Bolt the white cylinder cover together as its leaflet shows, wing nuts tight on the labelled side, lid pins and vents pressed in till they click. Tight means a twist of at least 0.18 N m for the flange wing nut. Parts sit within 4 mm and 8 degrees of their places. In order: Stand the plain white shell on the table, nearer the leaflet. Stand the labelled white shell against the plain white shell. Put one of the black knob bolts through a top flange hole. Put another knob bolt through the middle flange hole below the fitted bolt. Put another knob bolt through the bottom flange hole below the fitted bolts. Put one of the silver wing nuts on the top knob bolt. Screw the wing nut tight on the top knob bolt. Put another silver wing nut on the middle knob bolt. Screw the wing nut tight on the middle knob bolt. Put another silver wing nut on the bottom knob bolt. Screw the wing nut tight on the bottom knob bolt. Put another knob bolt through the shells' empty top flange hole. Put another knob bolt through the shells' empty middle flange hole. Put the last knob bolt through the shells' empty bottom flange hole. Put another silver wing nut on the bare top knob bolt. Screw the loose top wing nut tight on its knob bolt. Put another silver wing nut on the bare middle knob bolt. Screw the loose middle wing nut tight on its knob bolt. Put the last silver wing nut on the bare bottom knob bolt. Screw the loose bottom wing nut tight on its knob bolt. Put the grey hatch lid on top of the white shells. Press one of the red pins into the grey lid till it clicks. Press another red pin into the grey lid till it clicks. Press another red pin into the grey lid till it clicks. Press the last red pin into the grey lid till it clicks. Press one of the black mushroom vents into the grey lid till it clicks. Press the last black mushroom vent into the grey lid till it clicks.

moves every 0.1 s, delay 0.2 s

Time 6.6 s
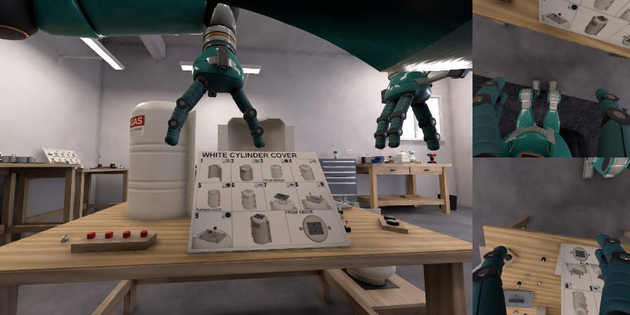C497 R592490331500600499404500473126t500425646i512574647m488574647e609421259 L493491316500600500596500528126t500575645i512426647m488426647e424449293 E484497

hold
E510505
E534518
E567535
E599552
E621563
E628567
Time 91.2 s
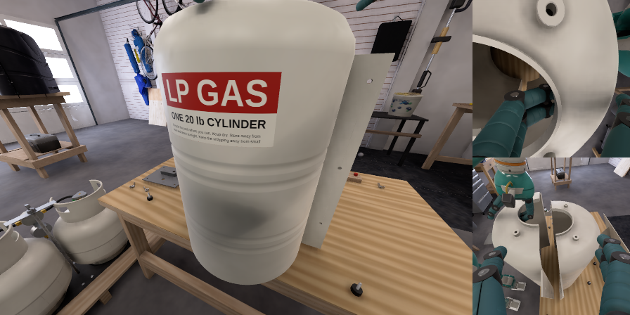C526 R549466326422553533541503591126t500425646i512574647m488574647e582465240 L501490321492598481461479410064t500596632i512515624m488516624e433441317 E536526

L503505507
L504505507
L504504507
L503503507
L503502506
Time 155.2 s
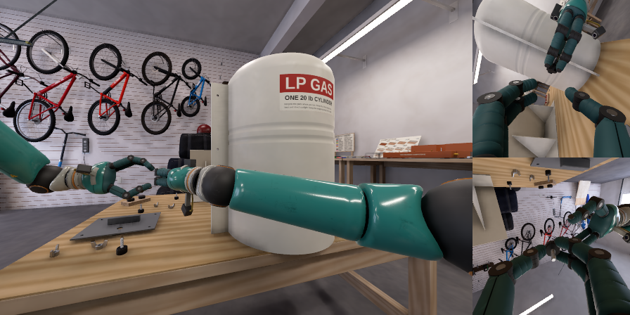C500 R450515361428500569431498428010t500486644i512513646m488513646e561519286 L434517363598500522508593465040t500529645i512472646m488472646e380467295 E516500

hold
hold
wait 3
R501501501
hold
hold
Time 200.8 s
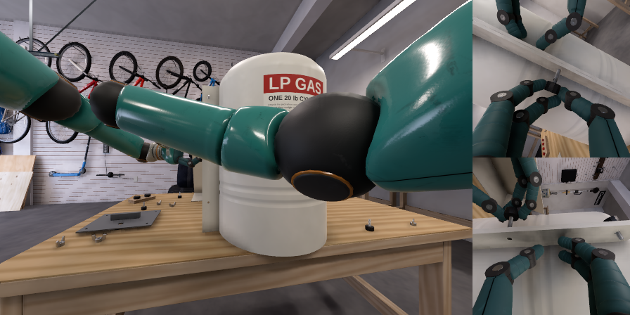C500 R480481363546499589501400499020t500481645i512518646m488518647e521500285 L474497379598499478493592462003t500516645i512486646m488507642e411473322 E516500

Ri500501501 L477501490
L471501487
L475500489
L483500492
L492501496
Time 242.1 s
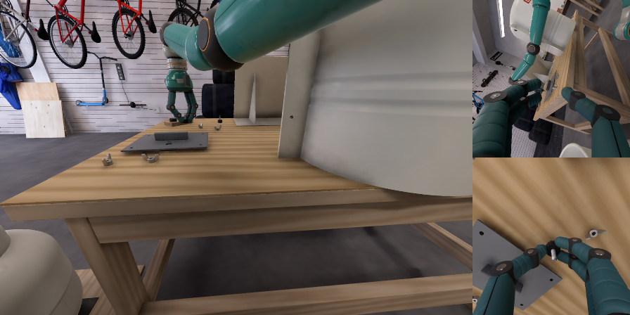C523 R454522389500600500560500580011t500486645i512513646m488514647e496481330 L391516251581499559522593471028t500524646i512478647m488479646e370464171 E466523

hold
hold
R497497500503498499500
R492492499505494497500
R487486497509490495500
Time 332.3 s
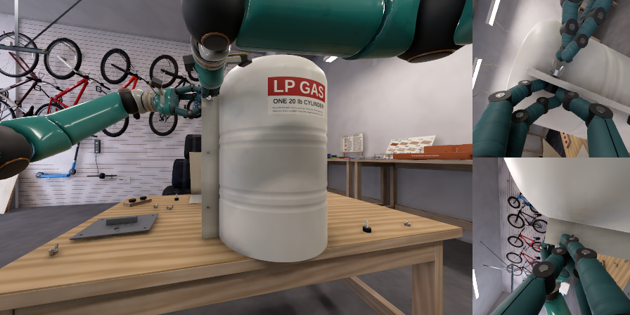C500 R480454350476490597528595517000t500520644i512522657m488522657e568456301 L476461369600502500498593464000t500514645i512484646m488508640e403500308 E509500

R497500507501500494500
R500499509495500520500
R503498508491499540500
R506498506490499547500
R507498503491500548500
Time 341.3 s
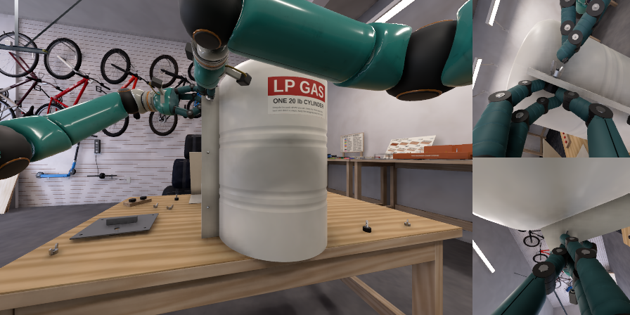C500 R482454351482491598474597505000t500520644i512521657m488522657e566470304 L476461369600502500498593464000t500514645i512484646m488509640e403500308 E509500

R493502498510500452500e501458490
R494503499508500455500e499461489
R496501503505500472500
R497501507501500493500
R500499509495500519500
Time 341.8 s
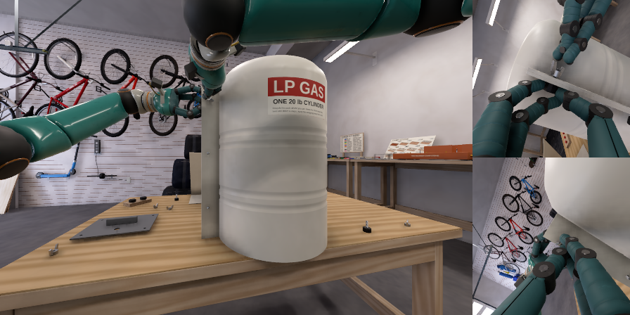C500 R479455350474492596556580522000t500520644i512521657m488522657e568448299 L476461369600502500498593464000t500514645i512484646m488509640e403500308 E509500

R503497509491499540500
R506498506491500548500
R507499503491500549500
R506500501490500549500
R507502502490500550500
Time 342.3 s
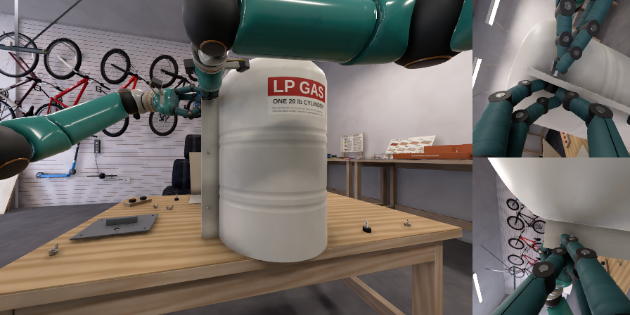C500 R480454354478491597506599511000t500520644i512521657m488522657e567458302 L476462369600502500498593464000t500514645i512484646m488509640e403500308 E509500

R506504502491500549500
R506505502491500549500e489538500
R505507502490500549500e487538498
R503508501490500549500e484539496
R502509501490500550500
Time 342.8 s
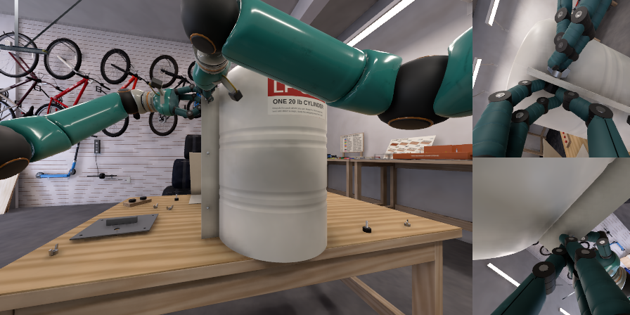C500 R484455355486494599423564493000t500520644i512520657m488522657e564480304 L476462369600502500498593464000t500514645i512484646m488509640e403500308 E509500

R500509501490500549500
R498509500490501549500
R497509500490501549500
R495509500490500549500
R494508499491500549500e473530483
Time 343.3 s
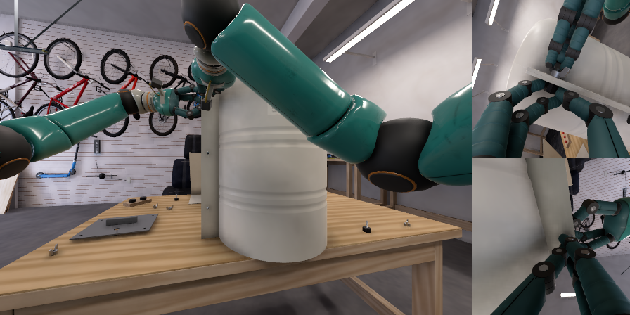C500 R485460355488503599404474489000t500520644i512519657m488522657e553501300 L476462369600502500498593464000t500514645i512484646m488509640e403500308 E509500

R492506499491500549500
R491505499490500549500
R490504499490500549500
R491502499491500545500
R494501499494500527500
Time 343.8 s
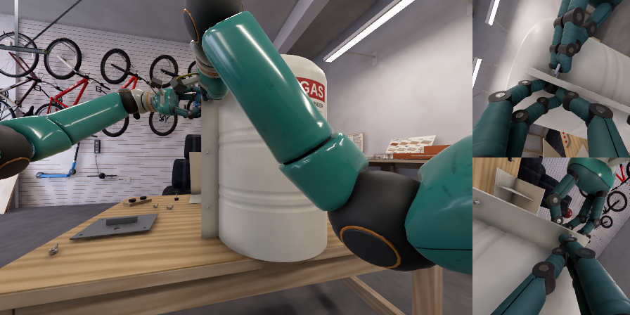C500 R483463355482509598465406502000t500520644i512519657m488522657e538517290 L476461369600502500498593464000t500514645i512484646m488509640e403500308 E509500

R496500500498500510500
hold
hold
hold
hold
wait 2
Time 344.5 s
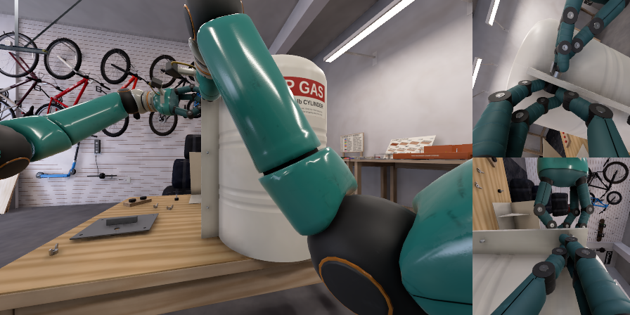C500 R481463355479509597499400509000t500520644i512520657m488522657e529522283 L476461369600502500498593464000t500514645i512484646m488509640e403500308 E509500

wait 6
R503498497504500479500e516492513
R506497494509500458500
R508496493510499450500
R508495493510499450500
R507493496510500451500
R505493499510500452500e530468520
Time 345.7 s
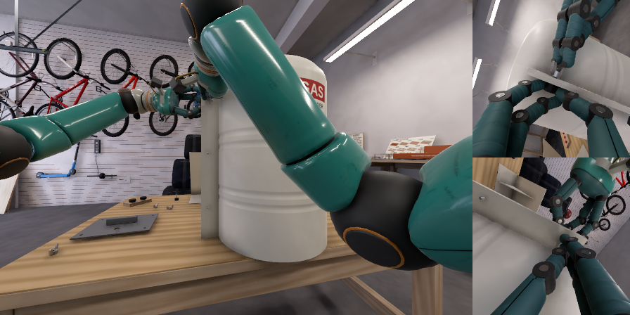C500 R484462352484507598443418497000t500521644i512521657m488522657e539517290 L476461369600502500498593464000t500514645i512484646m488509640e403500308 E509500

R503492500510500451500e530464519
R502492500509500451500
R500492500509500451500
R498492500510499452500
R497493499509499452500
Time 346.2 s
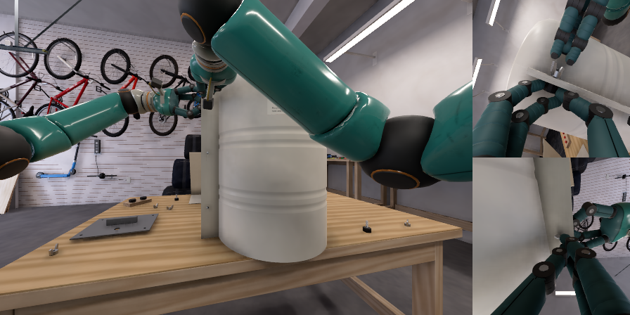C500 R486459352489500599401499489000t500521644i512521657m488522657e555500300 L476461369600502500498593464000t500514645i512484646m488509640e403500308 E509500

R496493499509500451500
R495493499510500451500e514456503
R495495499510500452500e514457501
R494496498509500452500e509457498
R493497498509500452500
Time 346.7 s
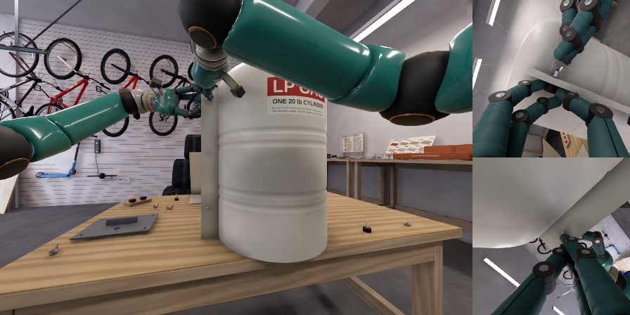C500 R484455351484492598441581497000t500521644i512521657m488522657e564479304 L476461369600502500498593464000t500514645i512484646m488509640e403500308 E509500

R493498498510500451500
R493502499509500450500
R493502498509500451500
R494502499509500455500
R496501503505500472500
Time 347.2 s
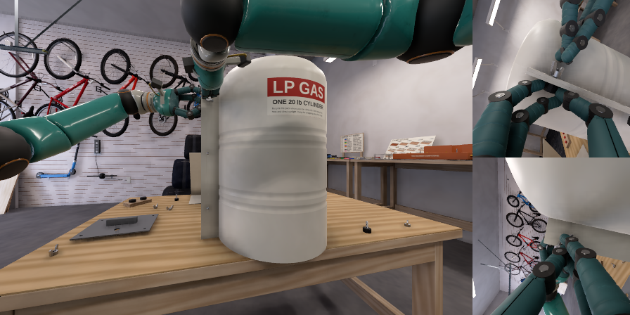C500 R480455350476491597530594516000t500521644i512521657m488522657e568457301 L476462369600502500498593464000t500514645i512484646m488509640e403500308 E509500

R498500507501500494500
R500499509496499520500
R503498508491499540500
R506498506490500548500e499534509
R507498503490500549500e498536507
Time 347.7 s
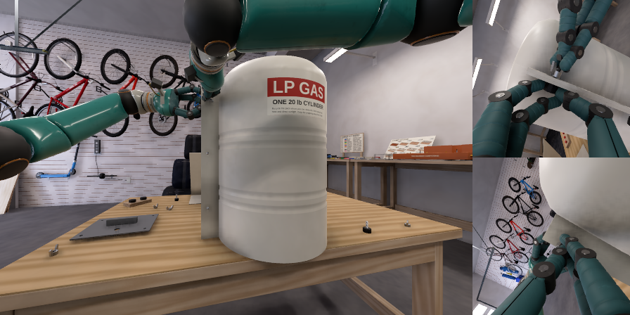C500 R478455353475492596541589519000t500521644i512521657m488522657e567451300 L476462369600502500498593464000t500514645i512484646m488509640e403500308 E509500

R506500501490500549500e495538506
R507502502490500549500e492539504
R506505502491500549500
R506506502491500550500
R505507501490500550500
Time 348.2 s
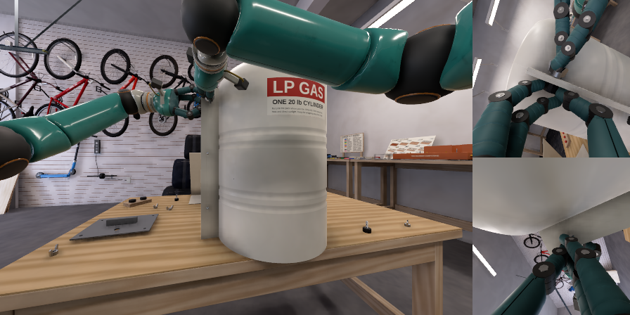C500 R482455355483492598453588499000t500520644i512520657m488522657e566471304 L476462369600502500498593464000t500514645i512484646m488509640e403500308 E509500

R504508501490500549500
R502509501490500549500
R500509501490500549500e479537492
R498509500490501549500e476535490
R497509500490500549500e474534487
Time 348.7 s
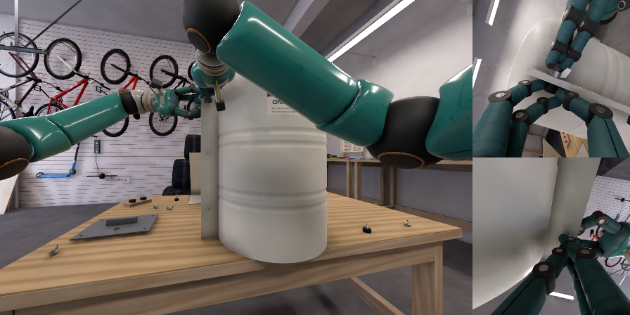C500 R485458355488499599401512488000t500520644i512519657m488522657e558494302 L476462369600502500498593464000t500514645i512484646m488509640e403500308 E509500

R495508500490500549500
R494508500490500548500
R492506499490500548500
R491505499490500549500
R490504499490500549500e468520477
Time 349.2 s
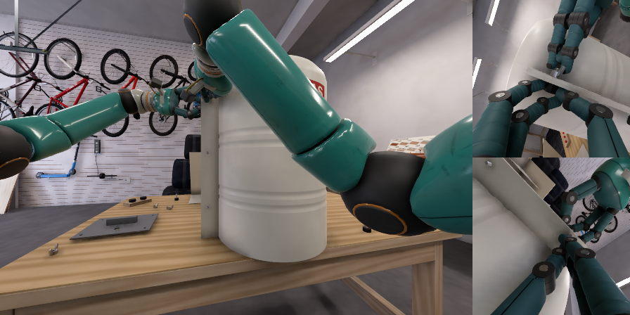C500 R484462355485507599433426495000t500520644i512519657m488522657e544512294 L476461369600502500498593464000t500514645i512484646m488509640e403500308 E509500

R491502498491501545500
R493501499495501529500
R496500500499500510500
R498499500
hold
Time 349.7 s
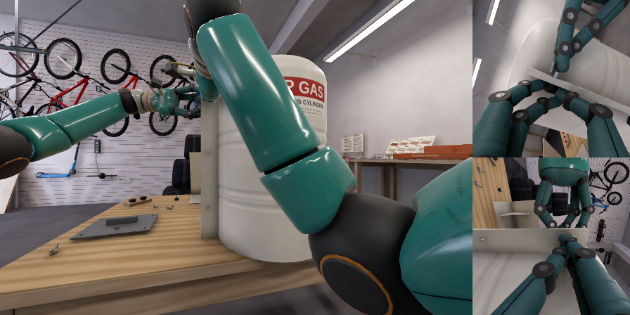C500 R481464355480509597499400509000t500520644i512520657m488522657e529522283 L476462369600502500498593464000t500514645i512484646m488509640e403500308 E509500

hold
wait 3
R503498497504499479500
R507497494509499458500
R508496493510500451500
R508495493510500450500e533476524
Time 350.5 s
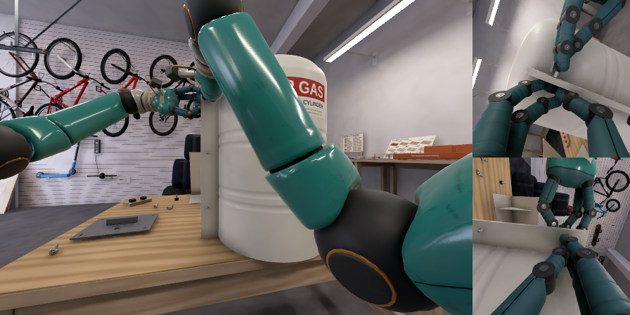C500 R482463354481509598478403505000t500521644i512521657m488522657e531521284 L476461369600502500498593464000t500514645i512484646m488509640e403500308 E509500

R507493496510500450500e535471524
R505493499510500452500
R503493500509500451500
R501492500509500451500
R500492500509499452500
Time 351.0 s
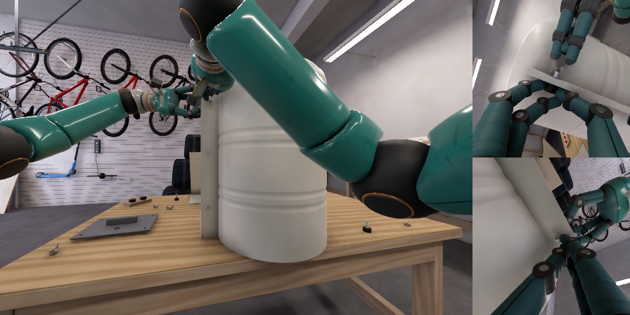C500 R486461352488503599408462490000t500521644i512521657m488522657e549508297 L476461369600502500498593464000t500514645i512484646m488509640e403500308 E509500

R499492500510499452500
R498492499510500452500e520459508
R496492499510500451500e518456506
R495493499509500451500
R495495498509500452500
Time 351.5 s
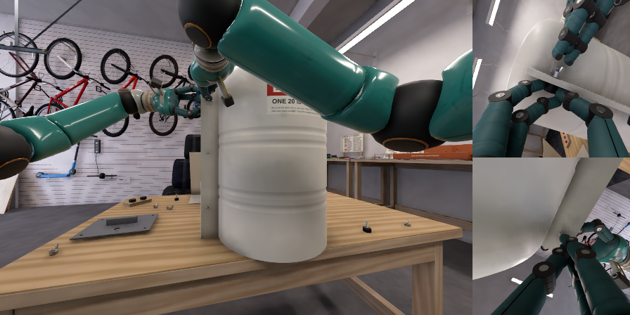C500 R485456351487494599416553492000t500521644i512521657m488522657e561488303 L476462369600502500498593464000t500514645i512484646m488509640e403500308 E509500

R494496498509500451500
R493498498509500452500
R493499498510500451500
R493500498509500451500e505457492
R493501499509500451500
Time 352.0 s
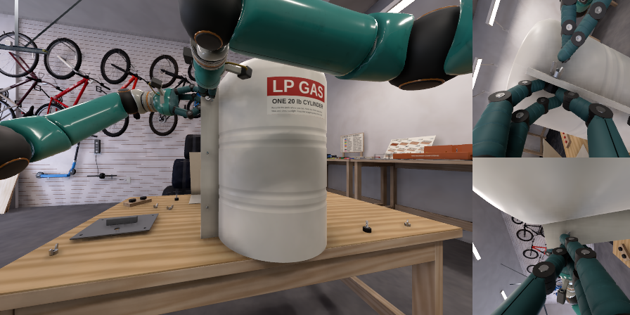C500 R481454351480490597493599508000t500521644i512521657m488522657e567466303 L476461369600502500498593464000t500514645i512484646m488509640e403500308 E509500

R494503499509500455500
R496502503505500472500
R498500507501500494500
R501499509495500520500
R503498508491499539500
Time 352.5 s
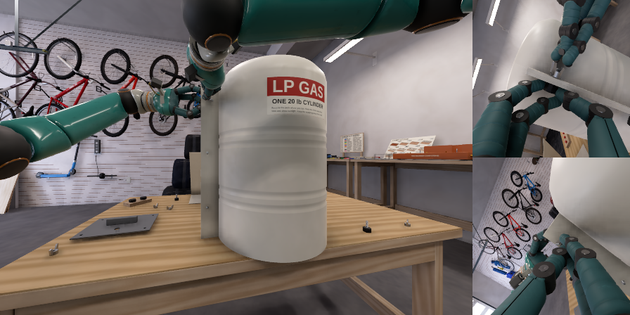C500 R478455351474492596559578522000t500521644i512521657m488522657e567447299 L476461369600502500498593464000t500514645i512484646m488509640e403500308 E509500

R506497506491500547500
R507498503491500549500
R507501501491500549500
R507503502490500550500e494538504
R507504502490500549500
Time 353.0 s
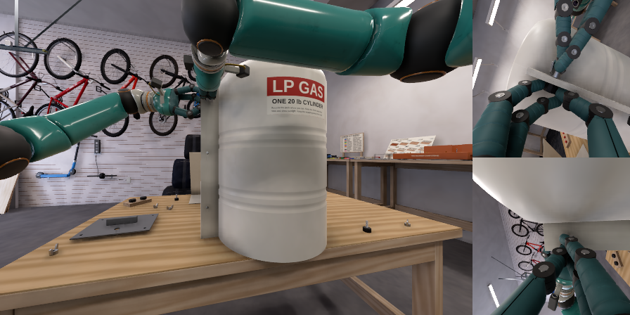C500 R481454354480491598488599507000t500521644i512520657m488522657e567463303 L476461369600502500498593464000t500514645i512484646m488509640e403500308 E509500

R506505501491500549500
R505506501490500550500
R503507501490500549500
R501508501491500549500
R500509500491500549500
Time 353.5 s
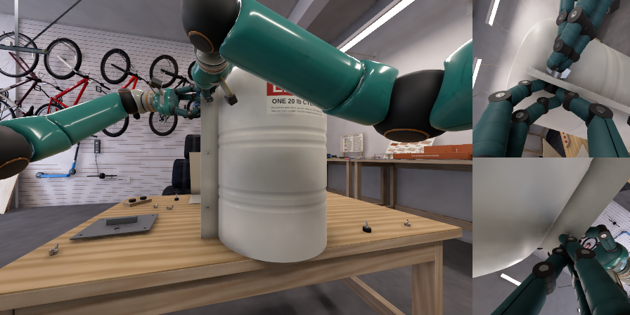C500 R484456355487496599413548490000t500521644i512519657m488522657e562485304 L476462369600502500498593464000t500514645i512484646m488509640e403500308 E509500

R498509500490500549500e477535489
R496508500490500549500e475532487
R495508500490500549500e473532484
R494508500490500549500e471530482
R492506499491500549500
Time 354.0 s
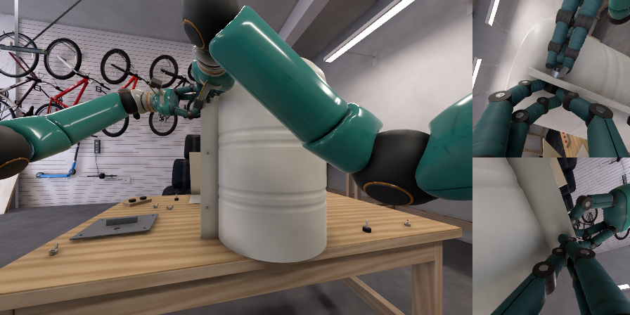C500 R485461355487504599411456490000t500520644i512518656m488522657e551505298 L476462369600502500498593464000t500514645i512484646m488509640e403500308 E509500

R491505499491500549500
R491503498490500549500
R491502498490500546500
R494501499495500528500
R497500500499500509500
